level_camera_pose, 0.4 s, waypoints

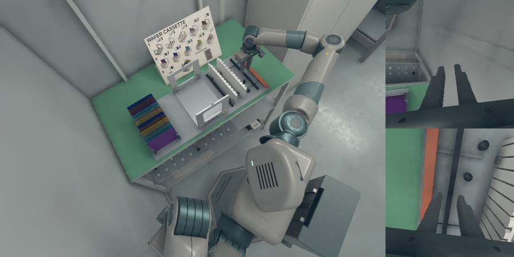R 194 1029 779, 0 100 0, -84 0 -54, 30. L -159 644 -61, -40 90 -18, -54 -39 -74, 20. Base. Camera 1948, -11 92 37, 99 12 0
R548757445500600500416500446030 L460661235460590482446461426020 B500500500

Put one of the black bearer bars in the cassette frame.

R548765445500600500416500446030
